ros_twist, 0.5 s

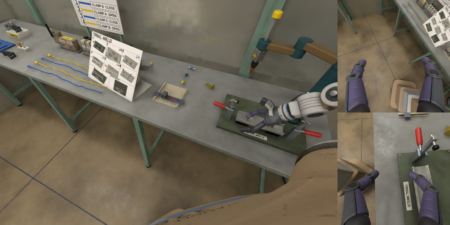R 287 -534 989, 50 29 -82, 50 -87 0, 69, tips 0 -43 146, 0 42 147. L 323 442 1353, 68 1 -73, 20 -97 17, 126, tips 0 75 146, 0 -74 147. Base. Head -28 50. Camera 78 -39 1557, 57 -30 -77, -47 -88 0

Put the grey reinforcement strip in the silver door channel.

right_twist: {linear: {x: 0.004, y: 0.002, z: 0.002}, angular: {x: 0.00, y: 0.00, z: 0.00}}
right_gripper: {position: 0.069}
right_thumb: {thumb_x: 0.000, thumb_y: 0.000, thumb_z: 0.000}
right_index: {index_x: 0.000, index_y: 0.000, index_z: 0.000}
left_twist: {linear: {x: 0.004, y: 0.003, z: -0.002}, angular: {x: 0.00, y: 0.00, z: 0.00}}
left_gripper: {position: 0.126}
left_thumb: {thumb_x: 0.000, thumb_y: 0.000, thumb_z: 0.000}
left_index: {index_x: 0.000, index_y: 0.000, index_z: 0.000}
cmd_vel: {linear: {x: 0.231, y: 0.181}, angular: {z: -0.234}}
head: {pan: 0.00, tilt: 0.00}
